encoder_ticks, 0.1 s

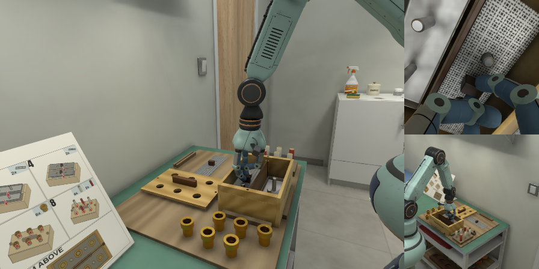R joints -25 34 120 -6 20 16, 384 188 74, 4 1 -100, 96 27 4, 17, tips 0 22 118, 13 6 148, -12 7 148. Torso joints 314. Base. Camera 42 701 399, 68 -66 -30, -71 -71 -5
1758,2439,3409,1975,2272,2225,17,0,22,118,13,6,148,-12,7,148,314,0,0,2048

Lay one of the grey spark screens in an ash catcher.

1759,2460,3408,1968,2250,2232,2,0,22,118,-2,4,141,3,6,141,314,0,0,2048
